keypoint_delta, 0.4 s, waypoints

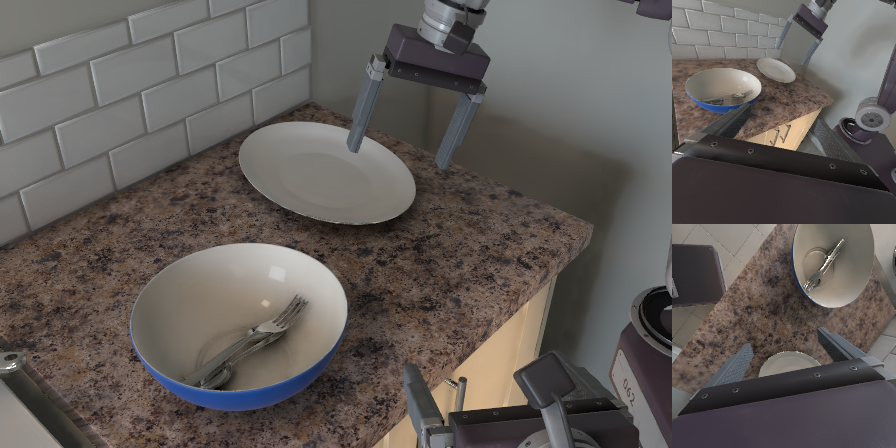R 80 465 789, -29 95 -7, -94 -30 -17, 110. L 122 454 407, -9 40 91, 99 -1 11, 110. Camera 679, 0 59 81, 100 0 0

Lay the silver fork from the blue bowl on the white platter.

R455517479468481442542516516 L500500500
